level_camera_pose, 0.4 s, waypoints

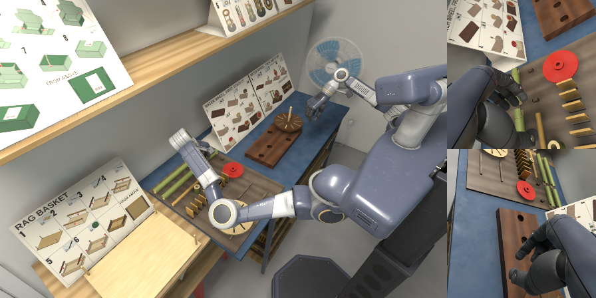R 431 768 1048, 0 100 0, -93 0 -37, 5, tips 15 32 125, 16 61 125, 6 44 74, -10 40 66, -22 39 60. L -106 792 787, -1 100 -1, -39 -1 -92, 42, tips 15 -18 124, 21 -75 126, 4 -75 125, -13 -76 122, -27 -78 109. Base. Camera 990, -2 67 74, 100 2 0
R608692512500600500407500463005t500500500i500500500m500500500r500500500l500500500 L474698447499600499461499408042t500500500i500500500m500500500r500500500l500500500 B500500500

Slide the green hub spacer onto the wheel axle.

R608692512500600500407500463006i500501500 L473698447499600499461499408042i500499500 B475596442
